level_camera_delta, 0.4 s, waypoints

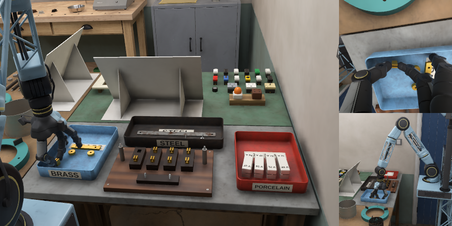R -428 670 900, 0 100 0, 32 0 95, 13, tips 0 -22 175, 30 95 176, 0 15 177, -30 94 176. Camera 686, -3 50 87, 100 6 0

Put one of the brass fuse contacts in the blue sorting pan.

R501484500500500500506t500496500i500502499m500505500r500502499
